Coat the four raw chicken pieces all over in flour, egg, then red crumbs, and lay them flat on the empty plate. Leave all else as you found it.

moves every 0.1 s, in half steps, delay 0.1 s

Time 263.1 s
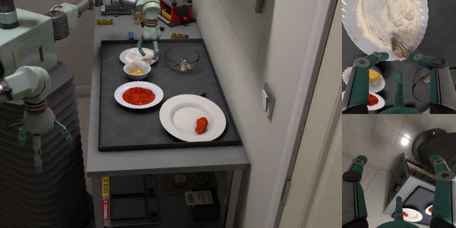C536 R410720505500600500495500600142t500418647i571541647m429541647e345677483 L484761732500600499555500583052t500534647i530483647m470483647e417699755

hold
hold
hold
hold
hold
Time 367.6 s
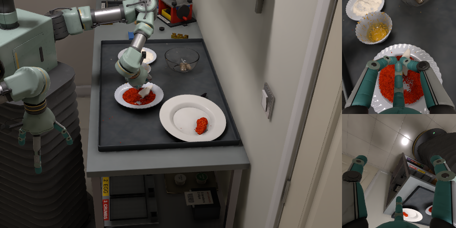C536 R410721505500600500495500600142t500418647i571541647m429541647e345677483 L476758663521570568596473499001t500510648i511493647m498497647e478684684

L497500505500498500500i494503500
Li494504499
Lt500494497i495503497m503504498
L498498501500500500500i495503496
hold
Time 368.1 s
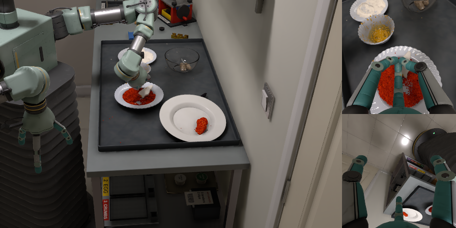C536 R410721505500600500495500600142t500418647i571541647m429541647e345677483 L476758664521568570595470500000t500507648i509496648m496495647e479684682

Lt500494497i494503497m504505497
hold
Lt500495497m504504497
hold
hold
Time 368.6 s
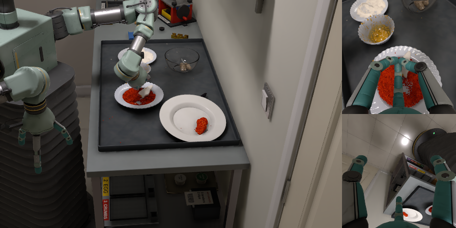C536 R410721505500600500495500600142t500418647i571541647m429541647e345677483 L476758664521568570595470500000t500507648i509496648m497495647e479684682

Li495502497m503504498
hold
hold
Lm503503498
Lt500496498
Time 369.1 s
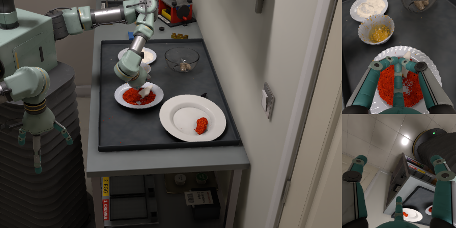C536 R410721505500600500495500600142t500418647i571541647m429541647e345677483 L476758664521568570595470500000t500507647i509496647m496495647e479684682

hold
hold
hold
hold
hold
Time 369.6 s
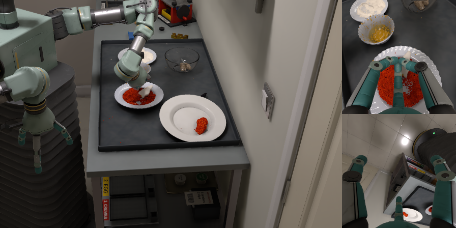C536 R410721505500600500495500600142t500418647i571541647m429541647e345677483 L476758664521568570595470500000t500507647i509496647m496495647e479684682

hold
hold
Li496503498
hold
Lm503502498
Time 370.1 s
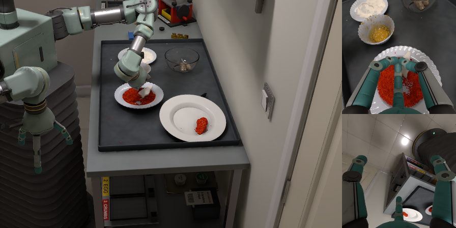C536 R410721505500600500495500600142t500418647i571541647m429541647e345677483 L476758664521568570595470500000t500507647i509496647m497495647e479684682

Lt500497498
Li496502497
Lm502503498
hold
hold
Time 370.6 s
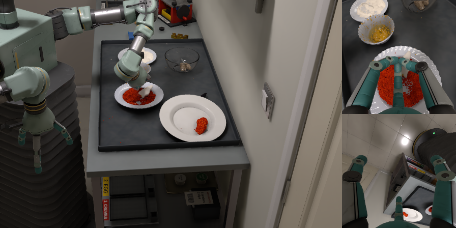C536 R410721505500600500495500600142t500418647i571541647m429541647e345677483 L476758664521568570595470500000t500507647i509496647m497495647e479684682

hold
hold
hold
hold
hold
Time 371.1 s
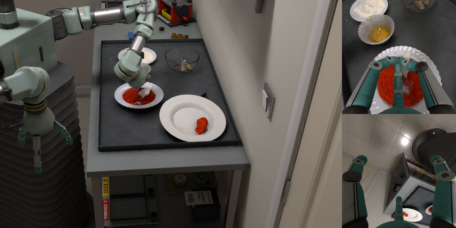C536 R410721505500600500495500600142t500418647i571541647m429541647e345677483 L476758664521568570595470500000t500507647i509496647m496495646e479684682

hold
hold
hold
L499496498488500502500t500497498
L503496495473500507500t500505500i503498500m494498501
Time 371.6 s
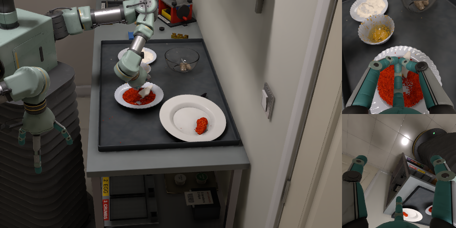C536 R410721505500600500495500600142t500418647i571541647m429541647e345677483 L476758664521568570595470500000t500507647i509496647m496495646e479684682

L504496488446500516500t500521501i515491501m480490502
L505498484424500524500t500530500i523486501m472485501
L506498481406500529500t500525499i521487500m476487500
L508496480404500528500m486492499
L509494484417500522500t500504499i505496499m494497499
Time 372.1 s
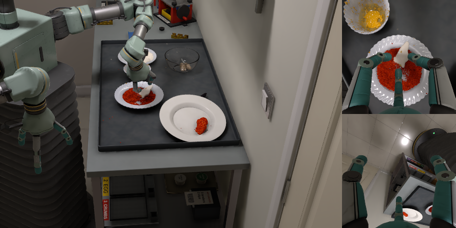C536 R410721505500600500495500600142t500418647i571541647m429541647e345677483 L476759660511591541598483509049t500535647i528485647m473483648e473688704

L508494487438500517500i501499500
L504496492463500508500t500499500
L501496496480500504500m500501500
hold
Lt500499500i499500500
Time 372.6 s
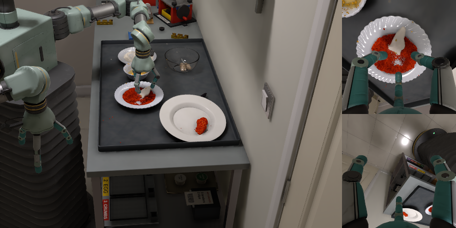C536 R410721505500600500495500600142t500418647i571541647m429541647e345677483 L478759656500600501599500512060t500538646i533482647m467480647e461695724

hold
L498498501
hold
hold
hold
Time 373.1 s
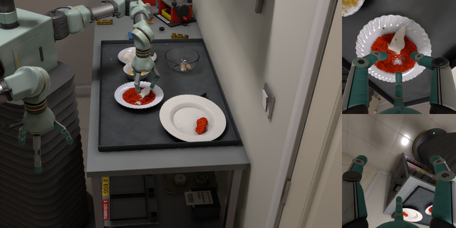C536 R410721505500600500495500600142t500418647i571541647m429541647e345677483 L478759656500600500599500512058t500537646i532482647m468481647e461695725

hold
hold
hold
hold
hold
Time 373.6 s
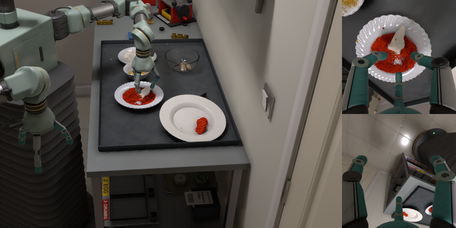C536 R410721505500600500495500600142t500418647i571541647m429541647e345677483 L478759656500600500599500512058t500537646i532482647m468481647e461695725

hold
hold
hold
hold
hold
